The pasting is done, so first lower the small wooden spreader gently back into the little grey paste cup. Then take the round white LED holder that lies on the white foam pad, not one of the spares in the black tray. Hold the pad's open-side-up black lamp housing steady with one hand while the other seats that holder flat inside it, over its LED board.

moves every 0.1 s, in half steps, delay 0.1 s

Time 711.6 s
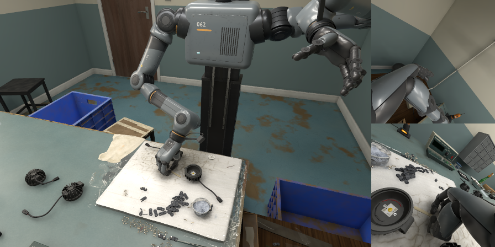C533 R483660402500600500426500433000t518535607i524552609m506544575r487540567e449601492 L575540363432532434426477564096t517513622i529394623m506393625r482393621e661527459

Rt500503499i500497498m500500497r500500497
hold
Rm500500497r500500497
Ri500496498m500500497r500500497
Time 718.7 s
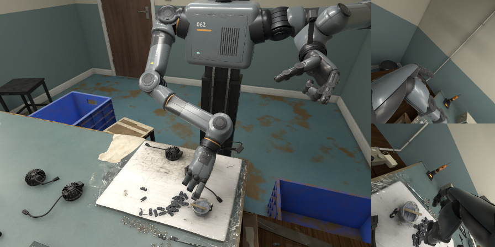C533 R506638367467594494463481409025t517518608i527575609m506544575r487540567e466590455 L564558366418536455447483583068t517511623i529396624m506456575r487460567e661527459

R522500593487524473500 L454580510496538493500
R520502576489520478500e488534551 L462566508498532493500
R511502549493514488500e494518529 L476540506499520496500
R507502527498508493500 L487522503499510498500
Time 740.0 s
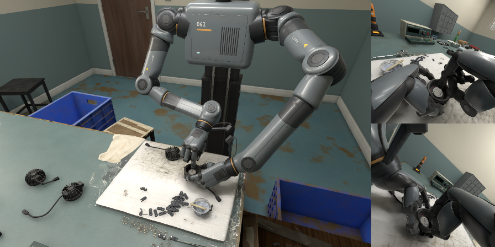C533 R505646397480594472445466424000t524545580i524548624m506544576r487540567e456602484 L509653394447560559569491572039t517490624i527414625m506455563r486457556e598552398

R499510502i500499500
R499510502
R498510501
R498510499i500499500
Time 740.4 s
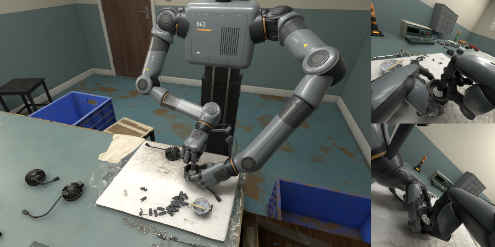C533 R505648397481594472445466423000t523544580i524548624m506544575r487540567e456602484 L509653394447560559569491572039t517490624i527414625m506455563r486457556e598552398

R500512500
R500510500
R500508500
R500508500
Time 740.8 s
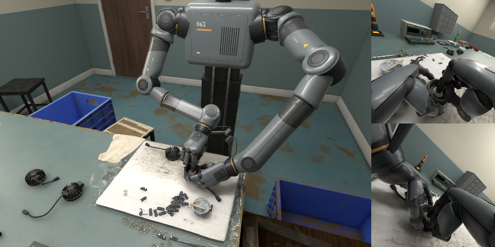C533 R505650397481594472445466424000t523544580i524548624m506544575r487540567e457603484 L509653394447560559569491572039t517490624i527414625m506455563r486457556e598552398

R499508502
R500506500
R500500500
hold
hold
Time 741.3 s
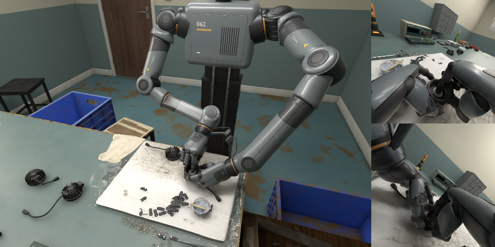C533 R505651397481594472445466424000t523544580i524548624m506544575r487540567e457603484 L509653394447560559569491572039t517490624i527414625m506455563r486457556e598552398

hold
Ri500499500
hold
R500494500 Lt501496500i500505500
R500476500 Lt500499500i500501500
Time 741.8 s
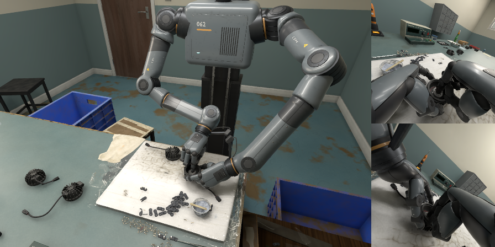C533 R505650397481594472445466423000t523544580i523547624m506544575r487540567e457603484 L509653394447560559569491572039t517490624i527414625m506455563r486457556e598552398

R498456501 Lt500501500i500499500
R493446504 Lt500501500i500498500
R487446509499500496500 Lt500502500i500498500
R480456513499498483500 Lt500503500i500497500
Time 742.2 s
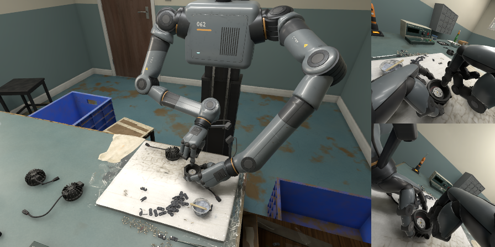C533 R504640398482594472445467423000t523544580i523547624m506544575r487540567e454602486 L509653394447560559569491572042t517492624i527412625m506455563r486457556e598552398

R470468519497496472500e447484539 L501496498t500508500i501494500m500501503r500501503
R462472525497496468500e437476553 L506486493t500509500m500501507r500501505
R456474529497496466500e436470565 L511476489i500496500m500502507r500501505
R456474529497496466500 L514470485t500504500m500501507r500501505
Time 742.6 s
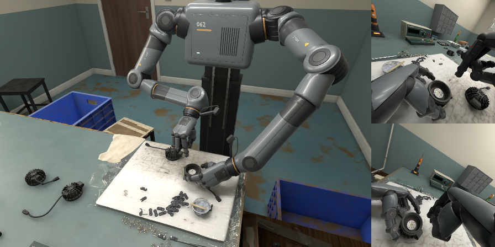C533 R497633403504595469441478422000t523544580i523547624m506544575r487540567e442597497 L510651392446560559569491572053t517501624i528406625m506457569r487458560e599549397

R455474529495496465500 L518464480m500500505r500501505
R455474529495494465500 L525450472m500499504r500501505
R456476529497494466500 L533438466
R459478526497496468500e453434564 L535430464
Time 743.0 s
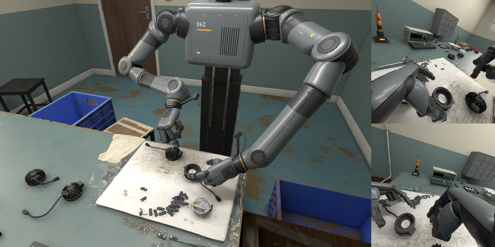C533 R488628409530590467440491420000t523544580i523547624m506544575r487540567e430587513 L516640386446560559569491572055t516502624i528405625m506457574r487460566e602540397

R462480525495496472500 L533432464
R472484519498496479500 L525448472
R482490512498498485500 L518466480
R493494504 L509484490
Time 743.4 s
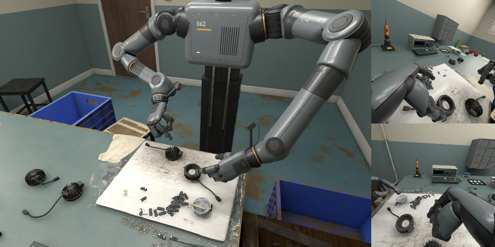C533 R483624413545582466442499419000t523544580i523547624m506544575r487540567e424575523 L521629380446560559569491572055t516502624i528405625m506456574r487460566e605529398

R496500501501500498500
hold
R500500500
L500500500
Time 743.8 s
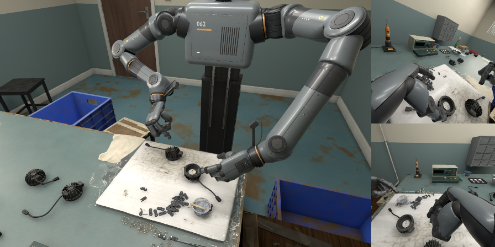C533 R482624413546582467442500419000t523544580i523547624m506544575r487540567e423575523 L522628380446560559569491572055t516502624i528405625m506456574r487460566e605528398

hold
hold
hold
hold
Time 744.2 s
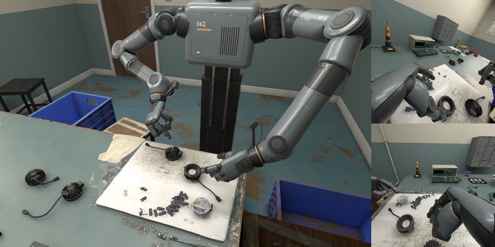C533 R482624414546582467442500419000t523544580i523547624m506544575r487540567e423575523 L522628380446560559569491572055t516502624i528405625m506456574r487460566e605528398

hold
hold
hold
hold
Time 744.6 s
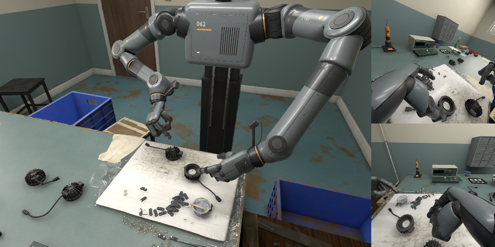C533 R482624414546582467442500419000t523544580i523547624m506544575r487540567e423575523 L522628380446560559569491572055t516502624i528405625m506456574r487460566e605528398

done
